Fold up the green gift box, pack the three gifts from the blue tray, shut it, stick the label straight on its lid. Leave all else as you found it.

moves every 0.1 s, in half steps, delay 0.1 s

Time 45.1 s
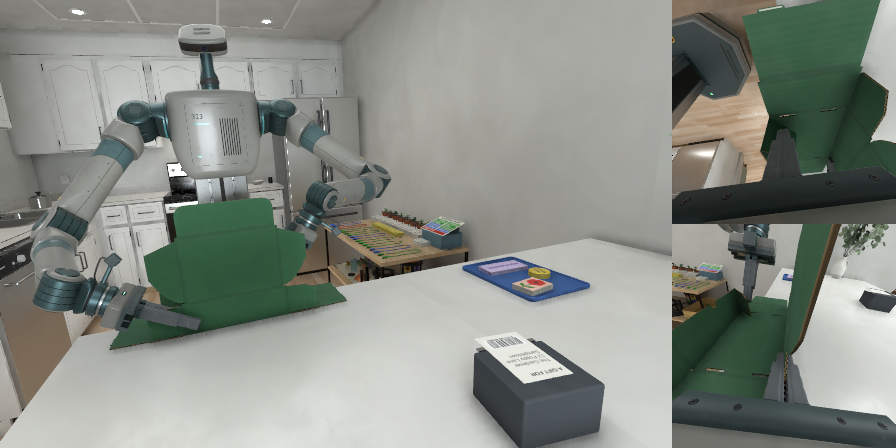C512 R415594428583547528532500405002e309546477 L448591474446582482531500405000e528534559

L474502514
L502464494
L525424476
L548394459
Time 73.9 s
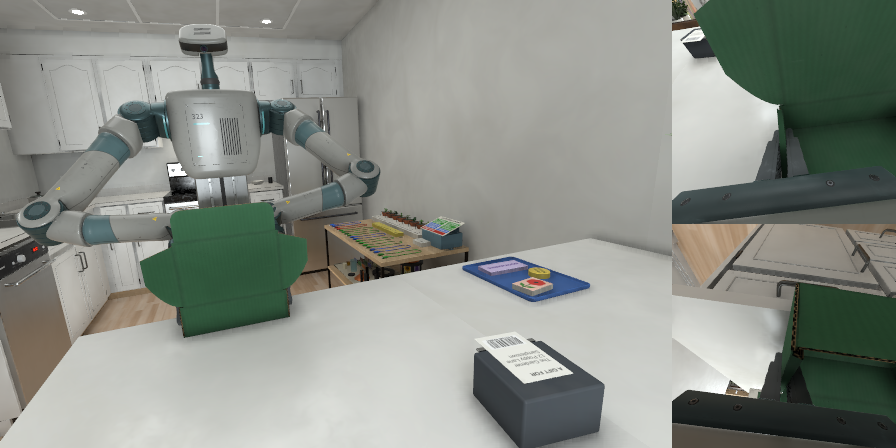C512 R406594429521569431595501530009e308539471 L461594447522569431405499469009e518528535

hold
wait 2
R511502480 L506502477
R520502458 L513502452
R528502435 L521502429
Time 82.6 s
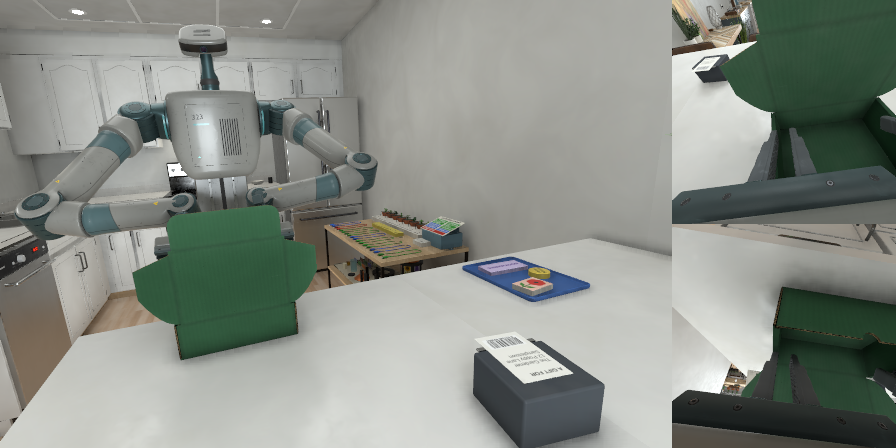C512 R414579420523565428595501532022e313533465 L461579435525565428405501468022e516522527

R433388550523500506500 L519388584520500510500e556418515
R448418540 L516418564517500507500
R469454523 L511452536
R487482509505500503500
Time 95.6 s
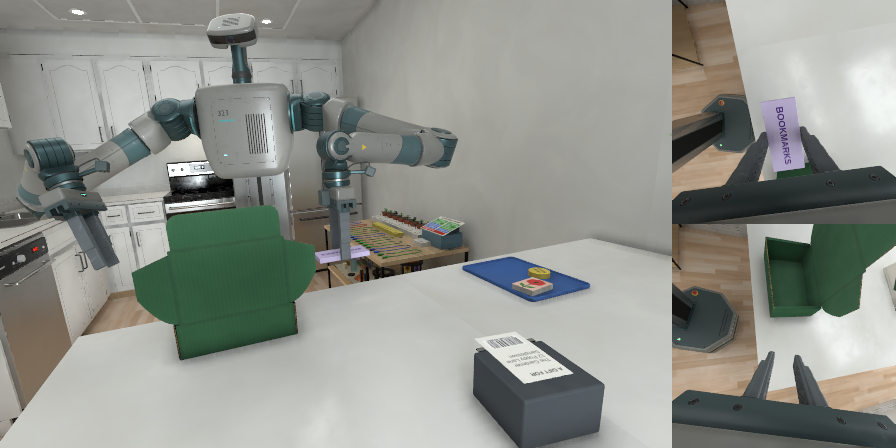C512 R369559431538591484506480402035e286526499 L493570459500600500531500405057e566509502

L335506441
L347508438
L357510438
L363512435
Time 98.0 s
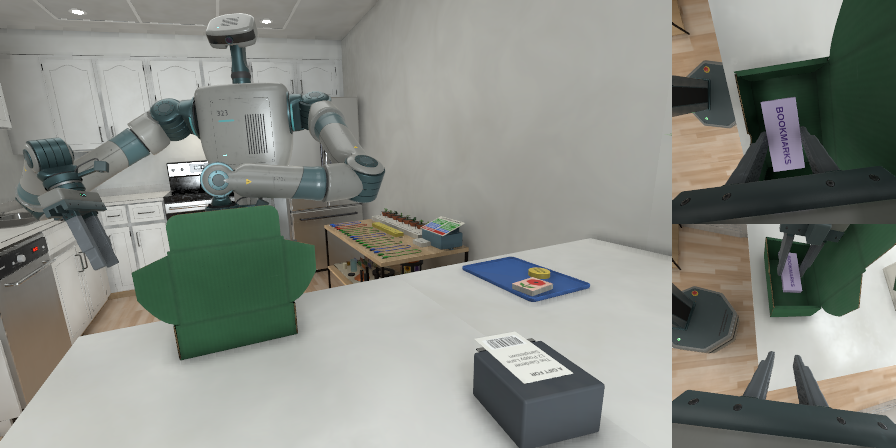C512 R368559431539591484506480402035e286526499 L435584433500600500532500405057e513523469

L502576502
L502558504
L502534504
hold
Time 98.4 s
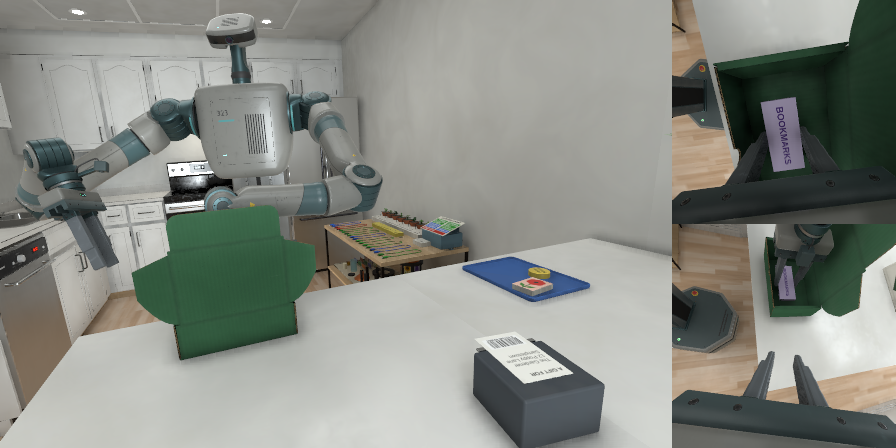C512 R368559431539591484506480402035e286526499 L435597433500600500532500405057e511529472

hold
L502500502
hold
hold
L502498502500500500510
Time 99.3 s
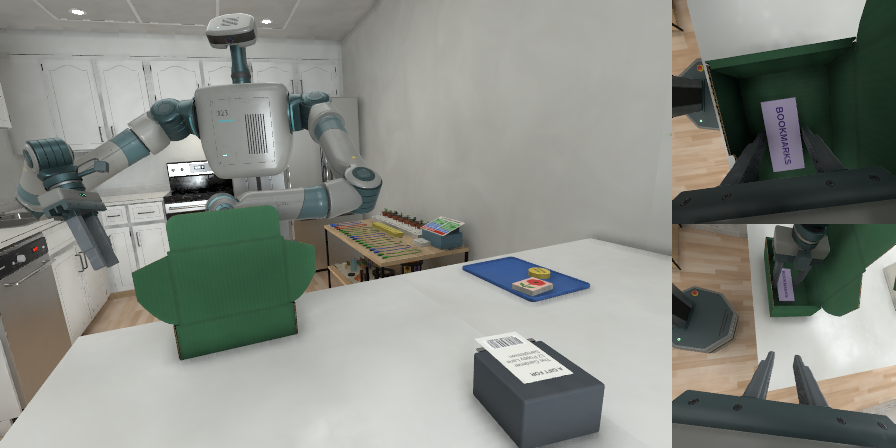C512 R368559431539591484506480402035e286526499 L435600433500600500532500405066e511530472

L500458502e503476486
L500426502
L502396502
L512374508
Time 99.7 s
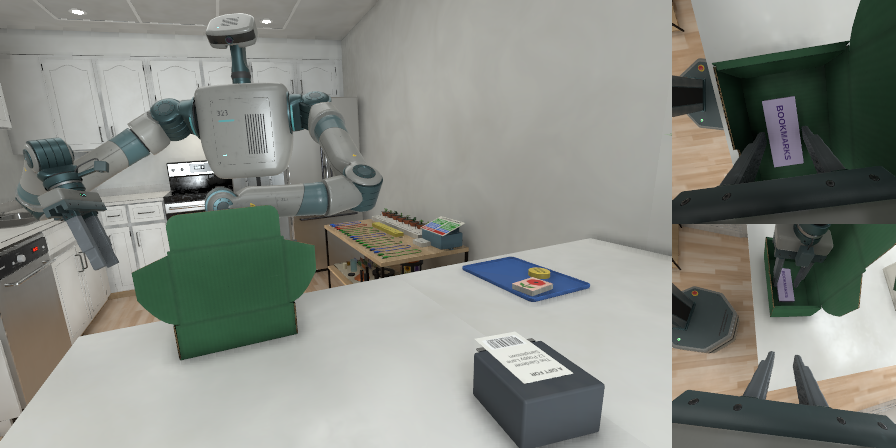C512 R368559431539591484506480402035e286526499 L435595433500600500532500405066e512527471

L527360515
L557374532e567418485
L598410552e605432512
L633450571e636446541
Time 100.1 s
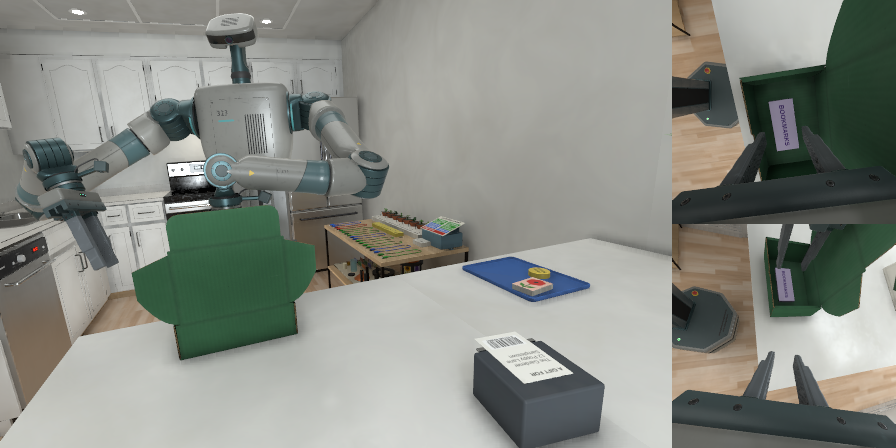C512 R368559431539591484506480402035e286526499 L438576435500600499532499405066e516518468

L656478584e651472572
L668492585
L676500583
L683504573
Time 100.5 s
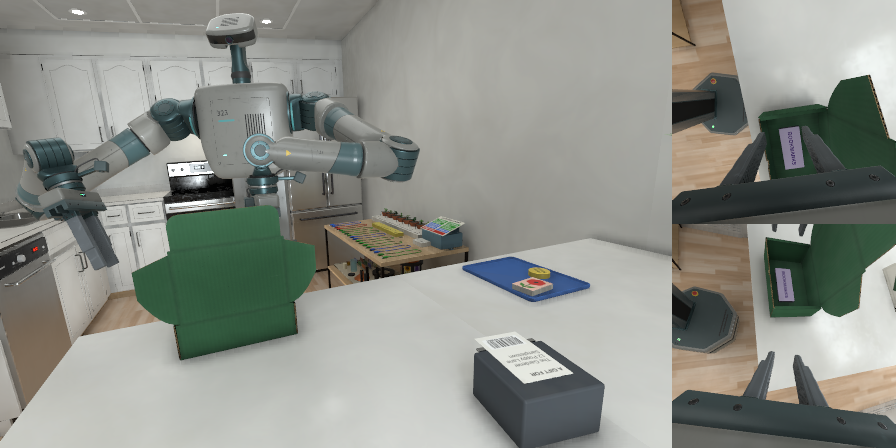C512 R368559431539591484506480402035e286526499 L459569445500600499532499405066e538512475

L693506564
L698508554
L704508548
L706510546
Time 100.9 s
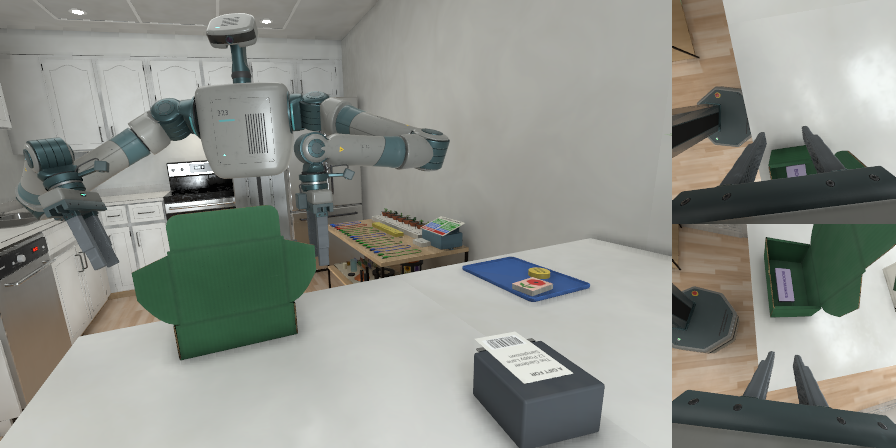C512 R368559431539591484506480402035e286526499 L487570454500600499532500405066e562507495

L706508542
L706510542
L706508542
L706508542
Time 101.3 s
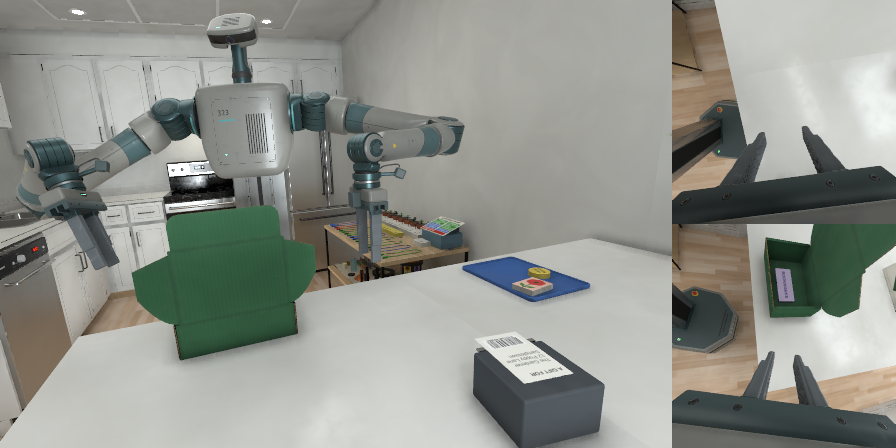C512 R369559431539591483506480402035e286526499 L519572460499600500532500405066e580498520

L706508542
L706508540
L706508540
L706508540
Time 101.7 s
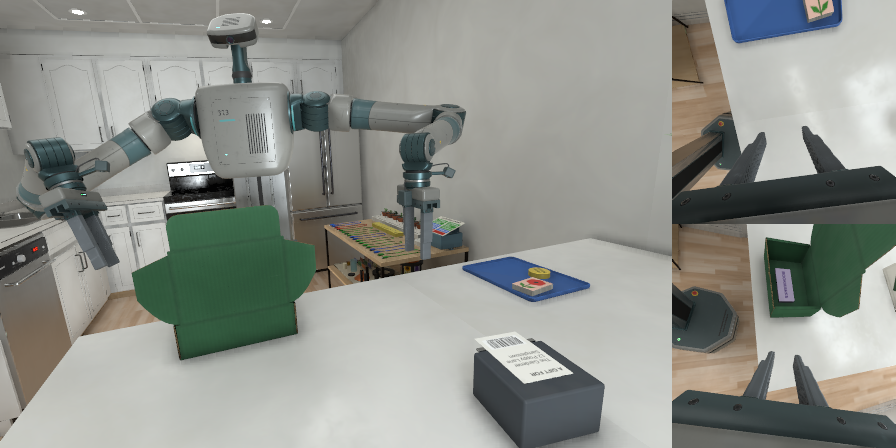C512 R369559431539591483506480402035e286526499 L550574466499600500532501405066e588487540

L706508542
L706508542
L706508542
L706506540
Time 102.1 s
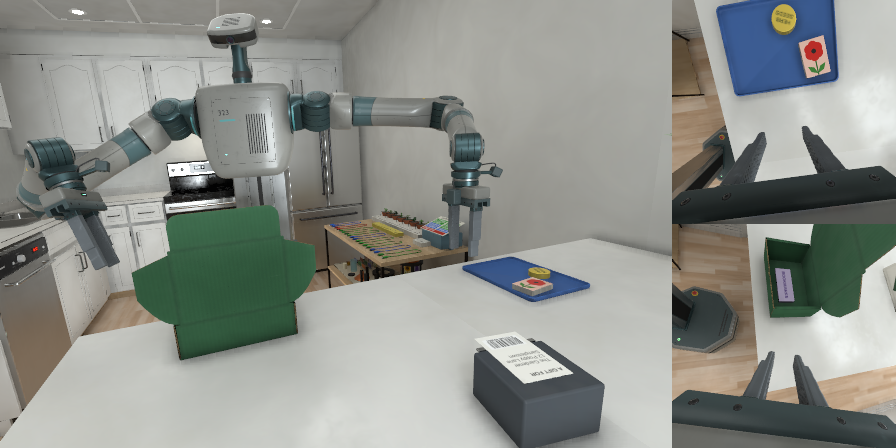C512 R369559431539591483506480402035e286526499 L582576471499600501532501405066e590480551

L706506540
L702508540
L696508540
L668508535
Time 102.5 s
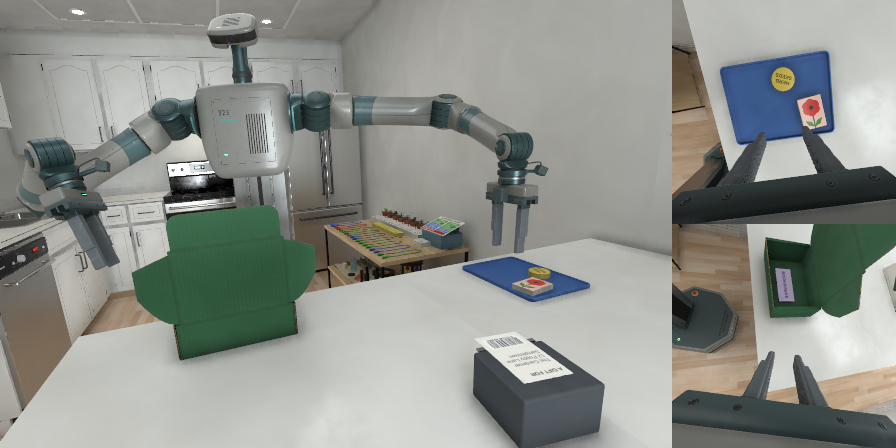C512 R369559431539591483506480402035e286526499 L614577476499600500532501405066e590480552

L613504525
hold
hold
hold
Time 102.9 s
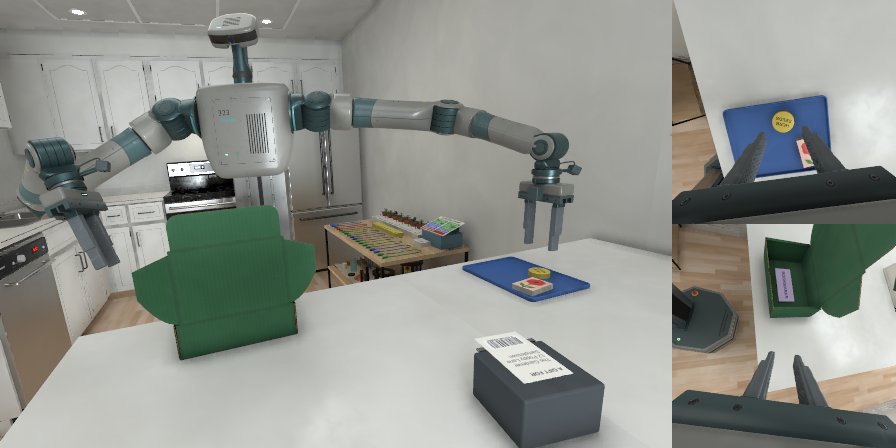C512 R369559431538591483506480402035e286526499 L635578480499600500532500405066e589484547

hold
L498498502
L500512502500500500512
L498546502
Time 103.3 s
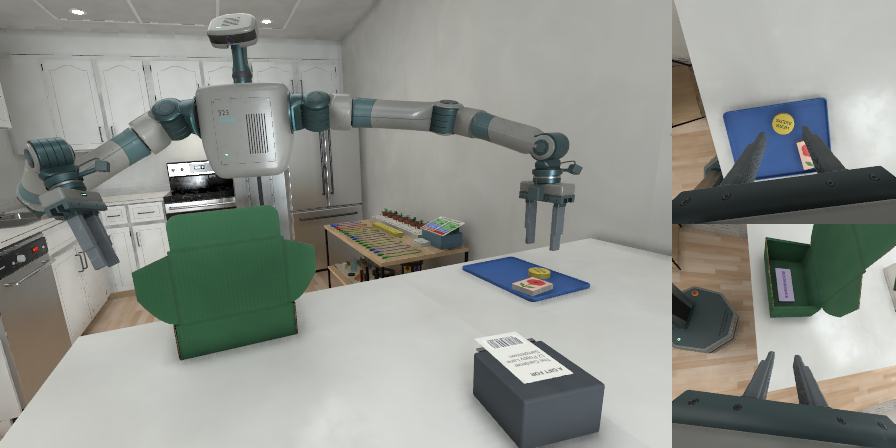C512 R369559431539591483506480402035e286526499 L636578480500600500532500405066e589485547

L496576502e493534466
L496594502
L496590500
L498578502
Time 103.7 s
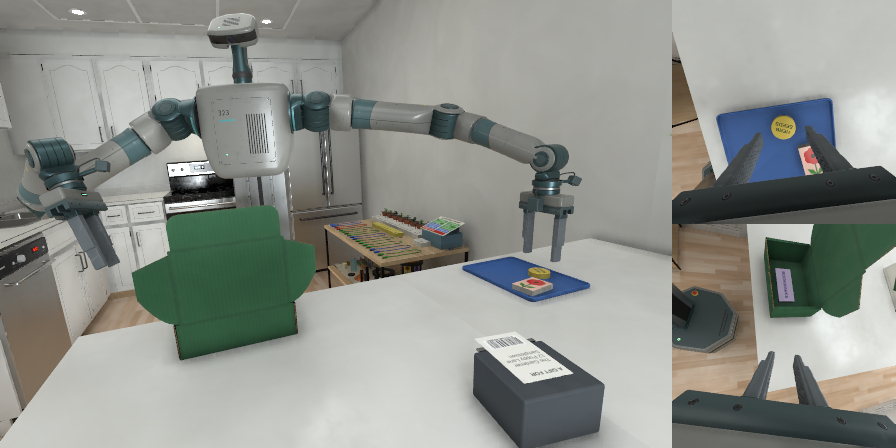C512 R369559431538591483506480402035e286526499 L636588480499600500532500405078e588489544

L498560502
L498536504
L498516504500500498500
hold
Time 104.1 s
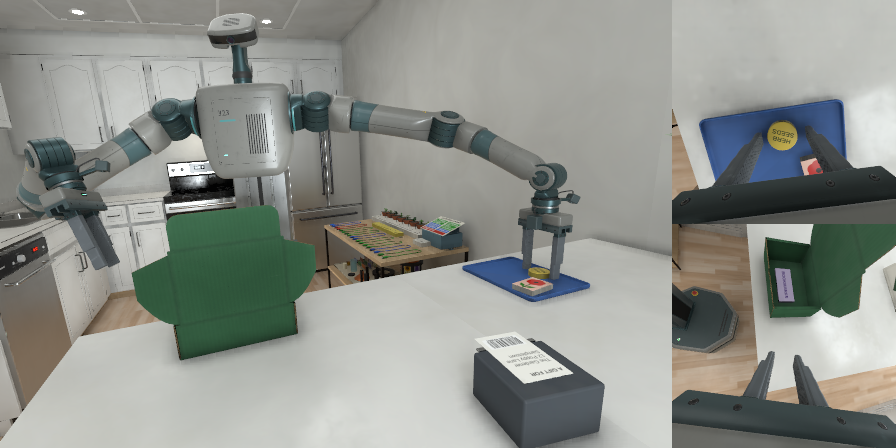C512 R369559431538591484506480402035e286526499 L636599480499600500532500405078e586494540

hold
hold
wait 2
L496496500
hold
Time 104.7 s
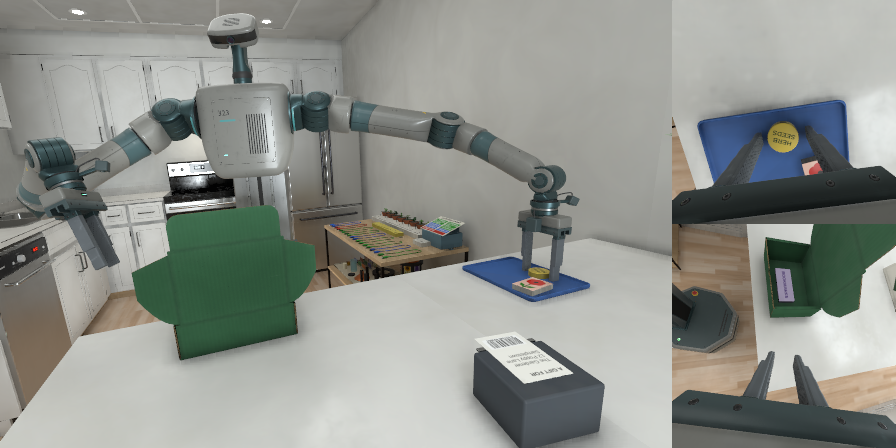C512 R369559431538591484506480402035e286526499 L636599481500600500532500405078e586495540

hold
L496494502
hold
hold
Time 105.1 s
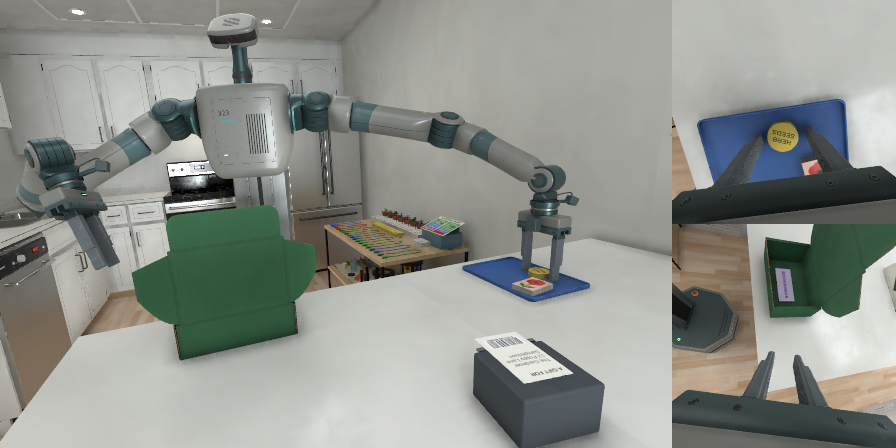C512 R369559431538591484506480402035e286526499 L635599480500600500532500405078e586495540

hold
L498498502500500500460
L498498502500500500460
L498498502500500500460
L498498502500500500490
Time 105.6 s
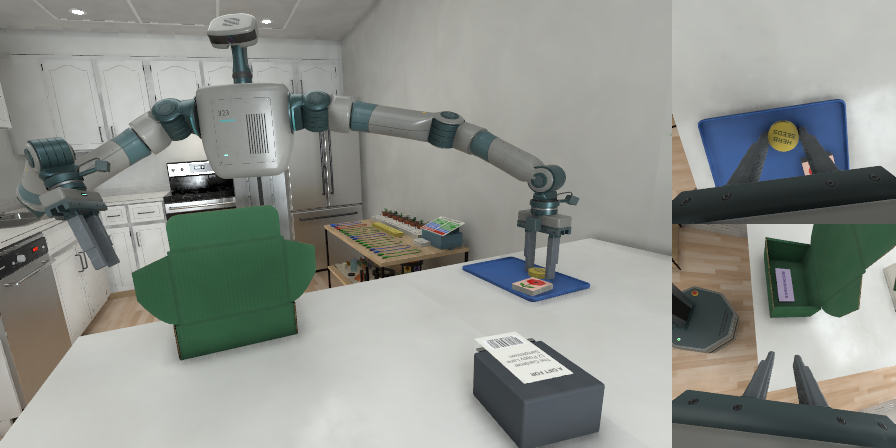C512 R369559431538591484506480402035e286526499 L635599480500600500532500405052e586494540

L498498502500500500490
L498498502500500500490
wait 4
L498464502
L496430500
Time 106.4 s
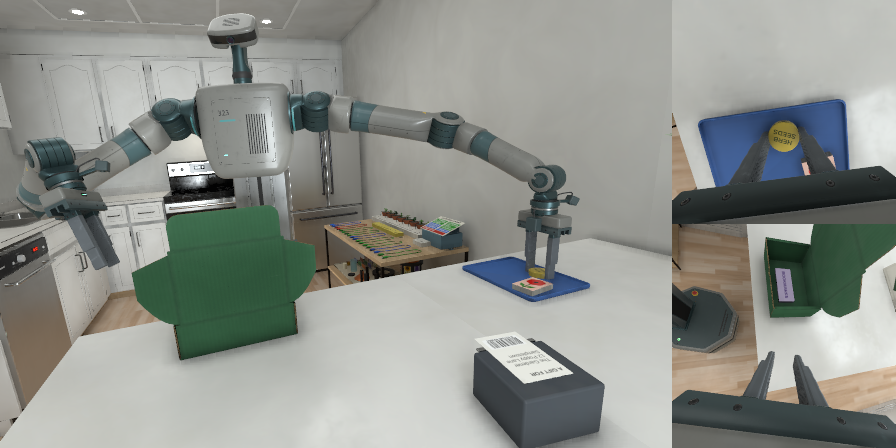C512 R369559431538591484506480402035e286526499 L635599480500600501532501405052e586495539

L496384500
L486358501
L450356494
L405372488
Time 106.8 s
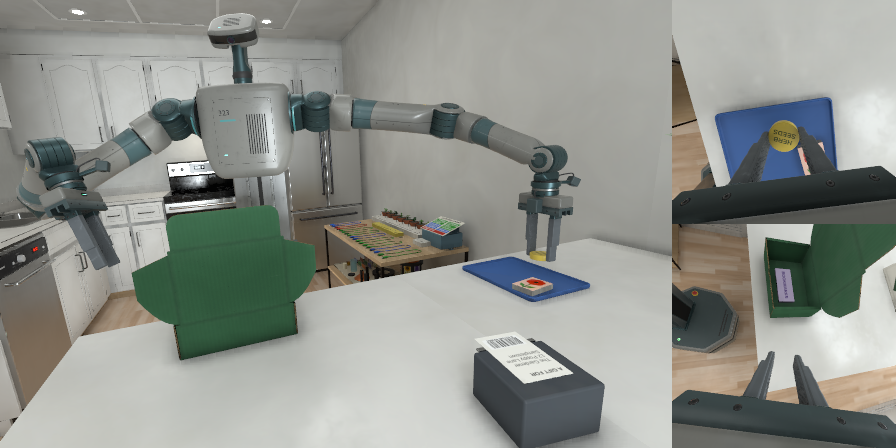C512 R369559431538591484506480402035e286526499 L635583480500600500532500405052e588487545

L357412478
L323448471
L302476466
L292490464
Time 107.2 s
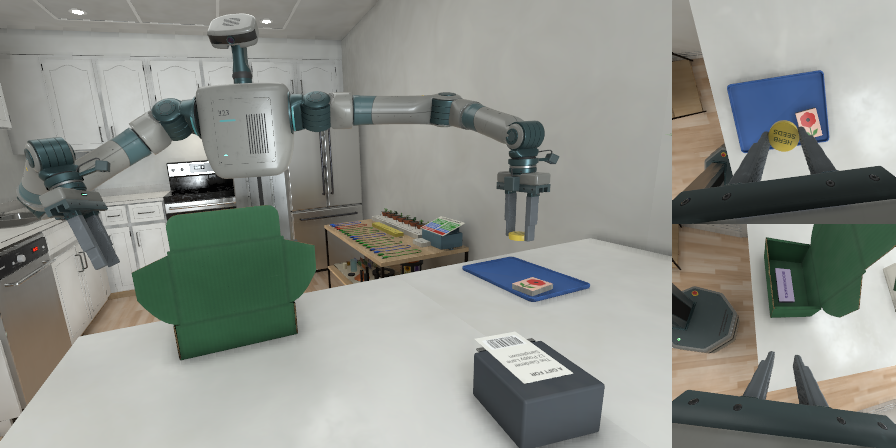C512 R369559431538591484506480402035e286526499 L614570477501600500532500405052e590478554

L288496465
L286498465
L286500465
L286498465e491544430
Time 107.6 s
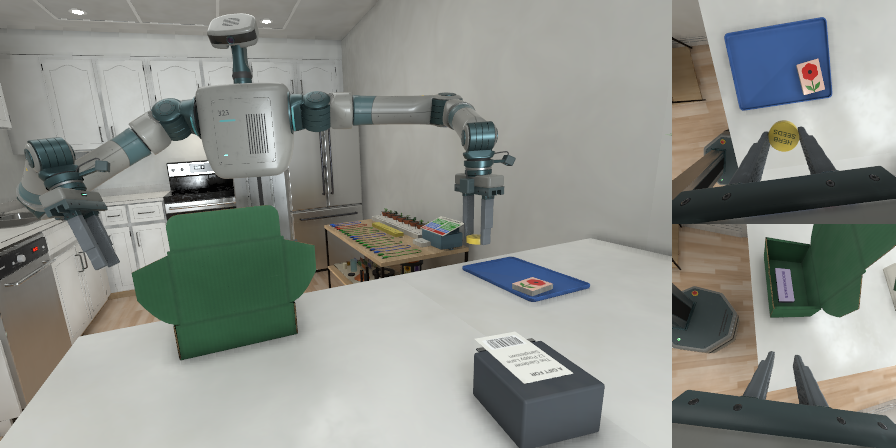C512 R369559431538591484506480402035e287526499 L583569471501600500532500405052e590478554

L288498465e487552414
L288498465e480560399
L290498464e471568385
L290498464e461572371
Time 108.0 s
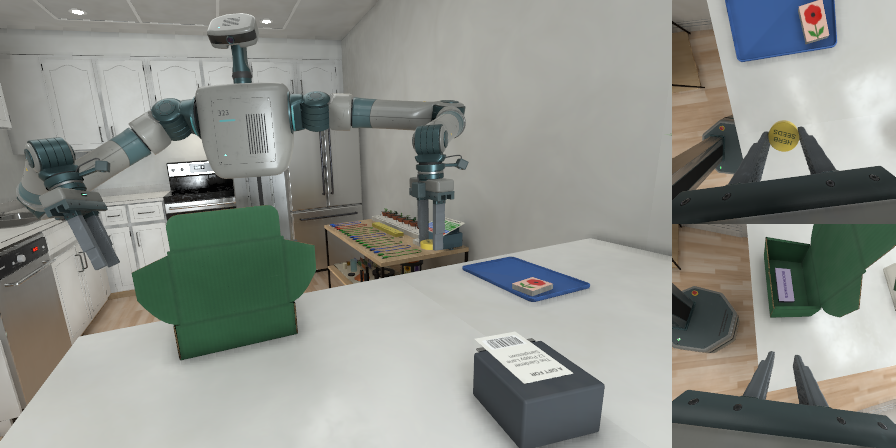C512 R369559431538591484506480402035e287526499 L551569466500600500532500405052e588485543

L290498464e448574358
L292498464
L292498464
L292496464
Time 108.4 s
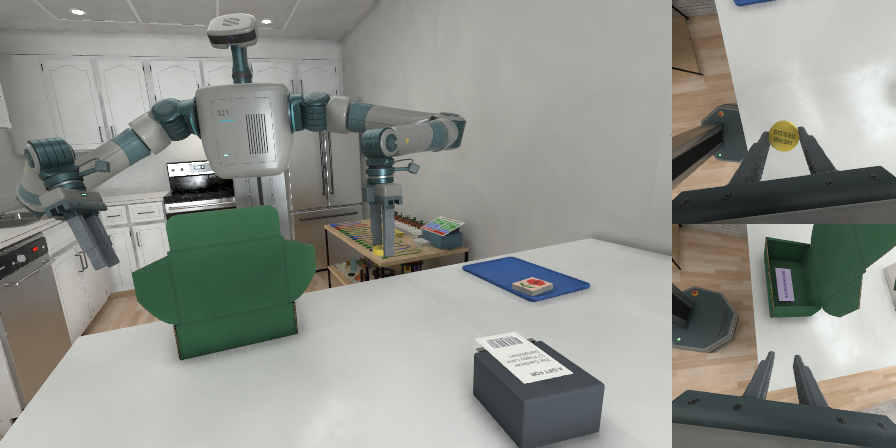C512 R369559431538591484506480402035e286526499 L520570460500600500532500405052e581496523

L292498466
L296498464
L304500460
L316502453
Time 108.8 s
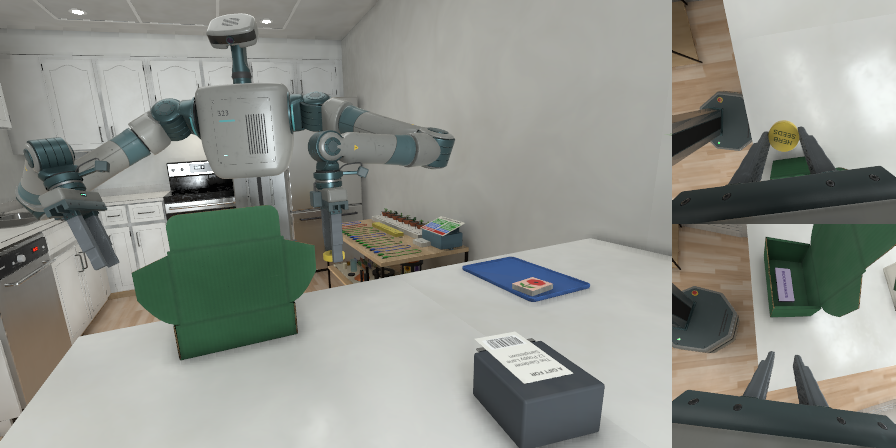C512 R369559431538591484506480402035e286526499 L488570455500600501532501405052e565507499

L330504449
L342506444
L349510440
L355512438
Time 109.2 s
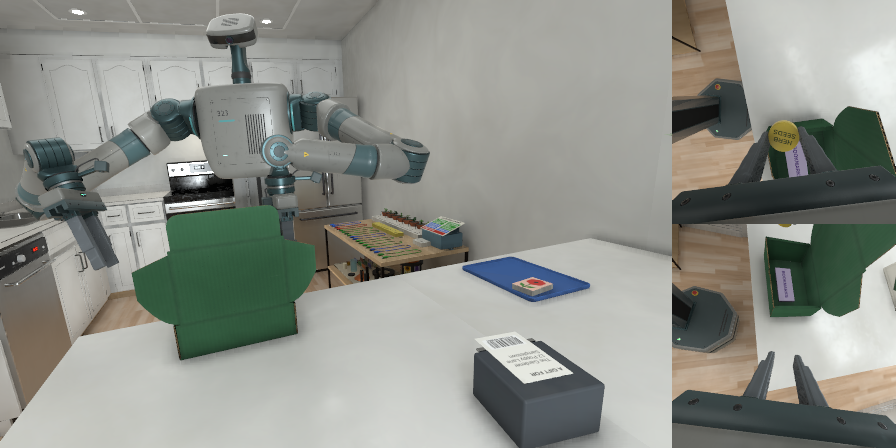C512 R368559431538591484506480402035e286526499 L462571447500600501532501405052e543514480

L357512436
L359512436e361500436
L359512434
L367510437
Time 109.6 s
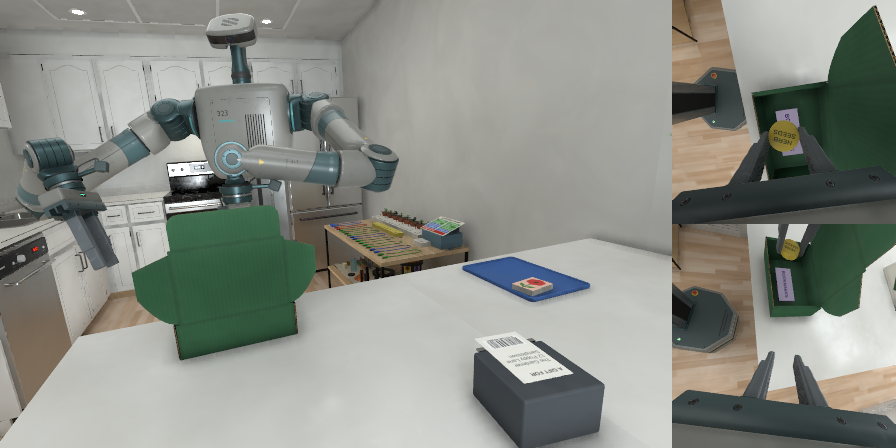C512 R368559431538591484506480402035e286526499 L440573437500600501532501405052e521516468

L402508454
L445502474496500502500
L480500491
hold
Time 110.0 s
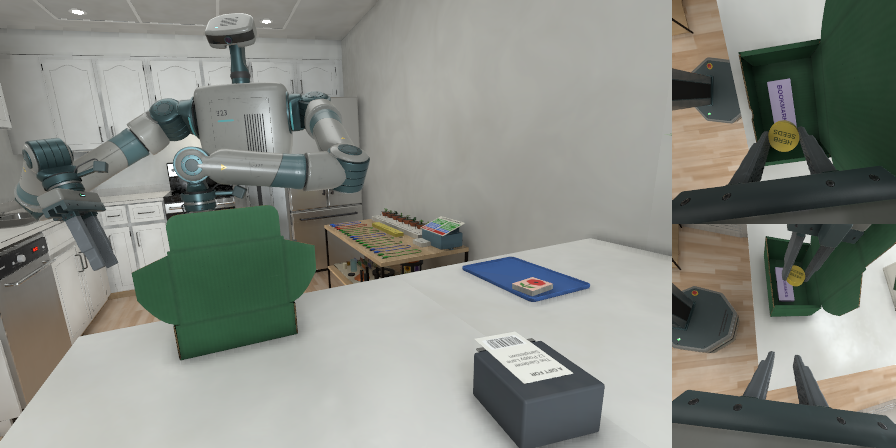C512 R368559430539591484506480402035e286526499 L425574430500600501532500405052e504515462

hold
hold
hold
hold
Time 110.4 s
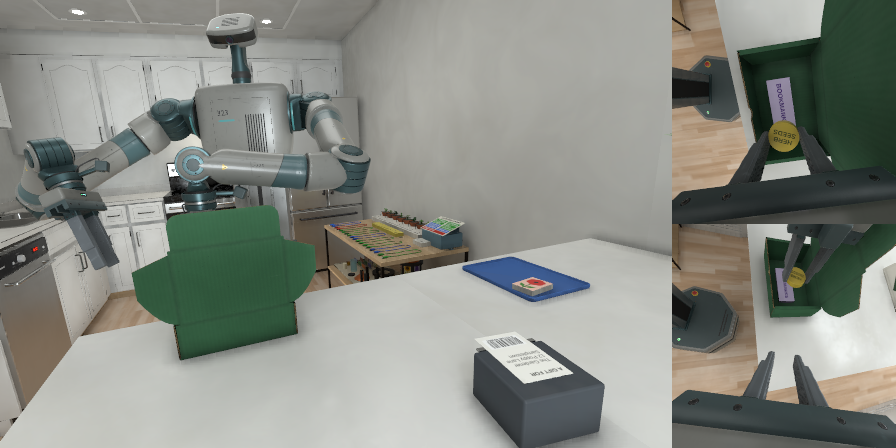C512 R368559431539591484506480402035e286526499 L425574430500600500532500405052e503516462

L502500502
L506500502
hold
hold
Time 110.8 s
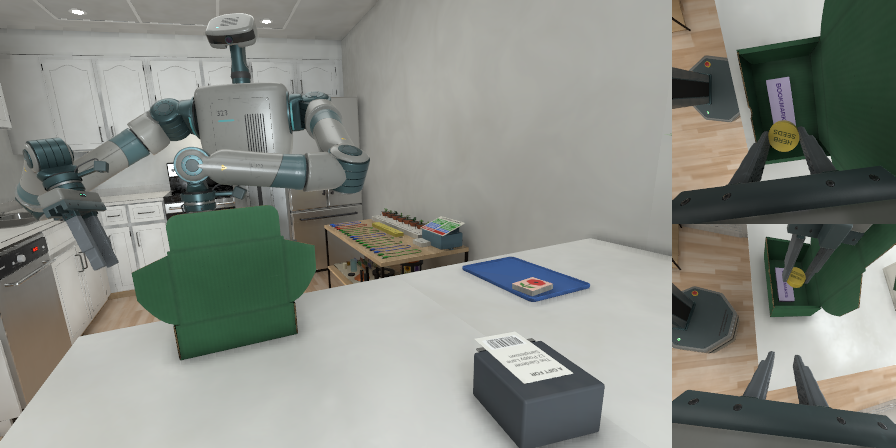C512 R368559431539591484506480402035e286526499 L425574430500600500532500405052e503516462

hold
hold
L500532504
L500566504
L502598504
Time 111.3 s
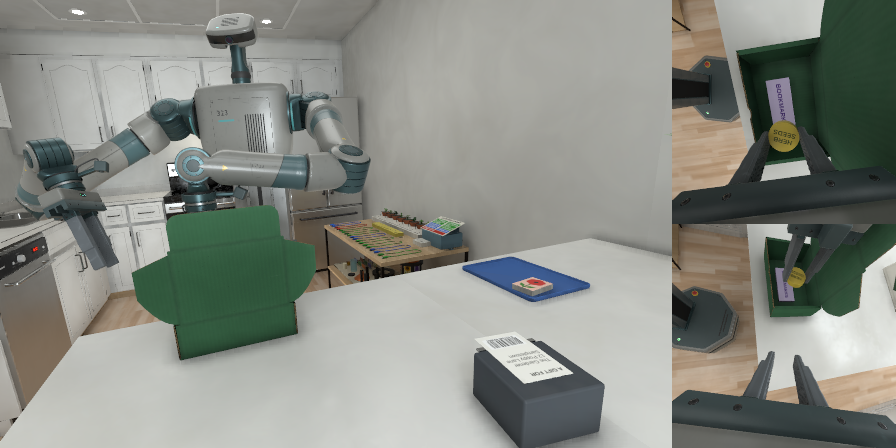C512 R368559431539591484506480402035e286526499 L425575430500600500532500405052e504516463

L502606502
L502596502
L502574502
L502548504
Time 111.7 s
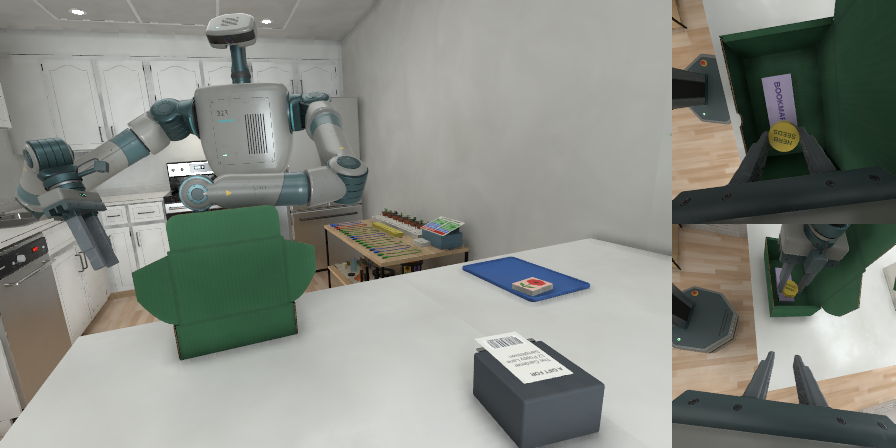C512 R368559431539591484506480402035e286526499 L425590430500600500532500405052e502523466

hold
hold
L502500502
hold
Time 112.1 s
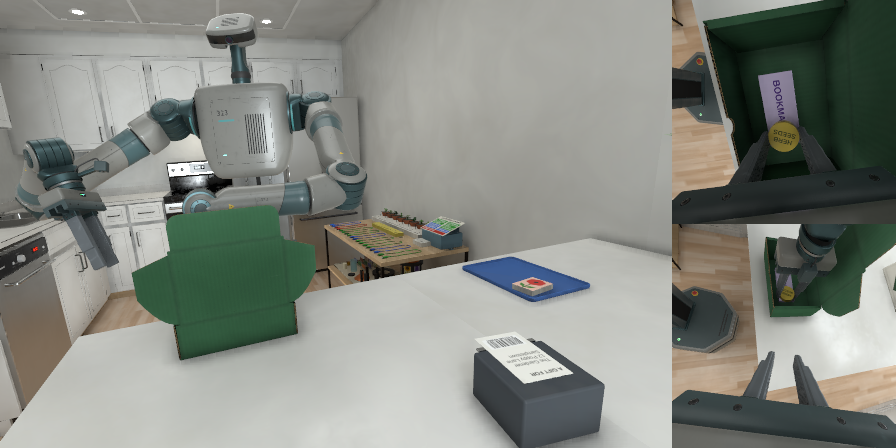C512 R368559431539591483506480402035e286526499 L425596430500600500532500405052e502526468

hold
L502500502500500500510
L502500502500500500509
hold
hold
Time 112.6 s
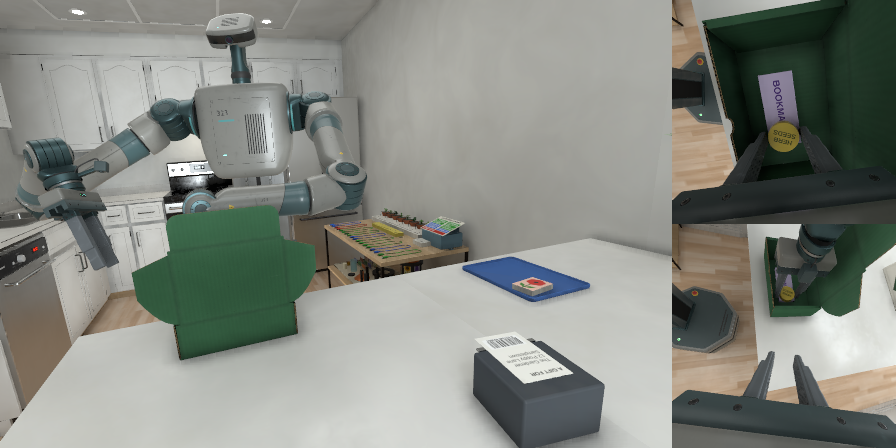C512 R368559431539591484506480402035e286526499 L425597430500600500532500405061e502526468

L502482502
L502458502
L502424502
L502390502
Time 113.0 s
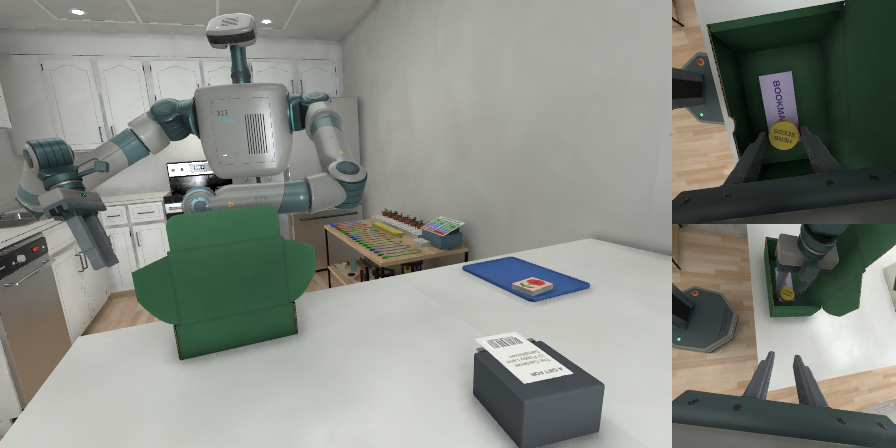C512 R368559431539591484506480402035e286526499 L425594430500600500532500405061e502525467

L518372511e523438473
L545370524
L582396541
L616434557
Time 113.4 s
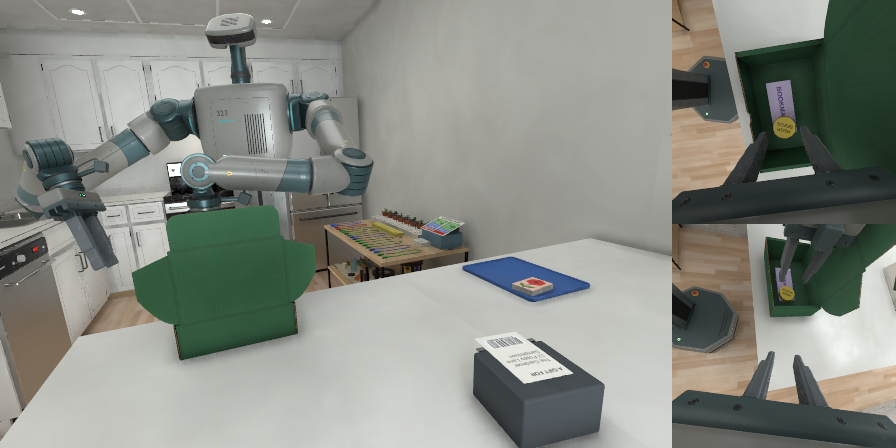C512 R368559431539591484506480402035e286526499 L428576431500600500532500405061e506518464

L641466568
L653488578
L659496580
L661498578
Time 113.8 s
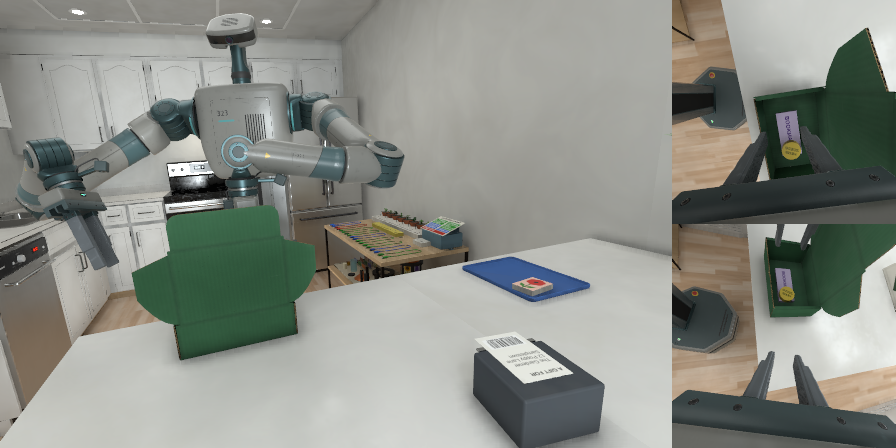C512 R368559431539591484506480402035e286526499 L448569441499600499532499405061e525515469

L667502573502498498500
L675504565
L684506551
L692508536502496500500
